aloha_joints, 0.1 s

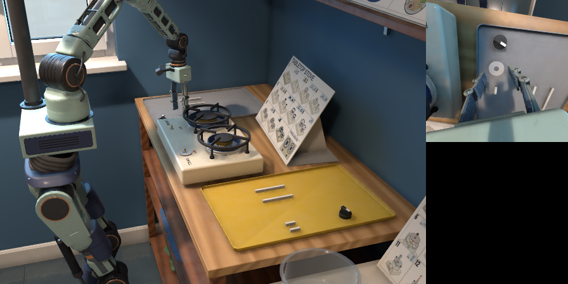R joints -41 48 -5 91 6 42 11, 468 331 889, 0 0 -100, -38 93 0, 61. Torso joints 415. Base. Camera 49 -1535 1667, 26 86 -44, 96 -29 -1
[-0.714, 0.832, -0.093, 1.581, 0.099, 0.730, 0.189, 0.45, 0.415, 0.000, 0.000, 0.000]

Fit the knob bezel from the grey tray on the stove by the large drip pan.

[-0.713, 0.840, -0.092, 1.582, 0.100, 0.721, 0.189, 0.45, 0.415, 0.000, 0.000, 0.000]
